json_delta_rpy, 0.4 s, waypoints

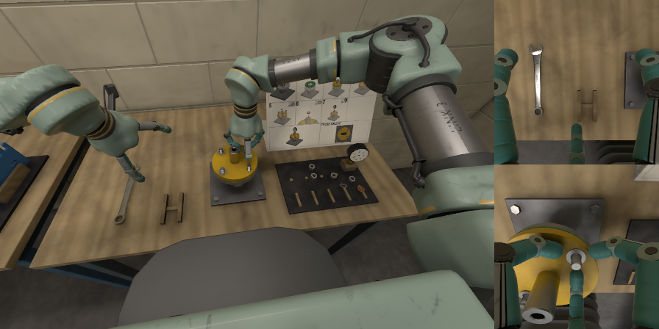R 517 -65 932, 1 0 -100, -50 -86 0, 34, tips 0 -26 132, 21 12 132, -21 12 132. L 478 216 1030, 48 0 -88, 43 -87 23, 142, tips 0 82 147, 71 -41 147, -71 -41 147. Base. Head -8 52. Camera 101 -10 1391, 61 -9 -79, -14 -99 0

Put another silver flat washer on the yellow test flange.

{"right": {"position": {"x": -0.1, "y": 0.1, "z": 8.1}, "grip": 0.22, "thumb": {"thumb_x": 0.0, "thumb_y": 1.7, "thumb_z": 0.1}, "index": {"index_x": -0.9, "index_y": -0.2, "index_z": 0.0}, "middle": {"middle_x": 1.0, "middle_y": 0.0, "middle_z": 1.0}}, "left": {"position": {"x": -0.1, "y": -0.1, "z": 0.1}, "rotation": {"roll": 0.1, "pitch": 0.0, "yaw": 0.0}, "thumb": {"thumb_x": 0.0, "thumb_y": -0.2, "thumb_z": 0.4}, "index": {"index_x": -0.1, "index_y": 0.1, "index_z": 0.0}, "middle": {"middle_x": 0.7, "middle_y": -0.3, "middle_z": -0.3}}, "base": {"forward": 0.1, "left": 0.2, "turn_left": 0.0}}
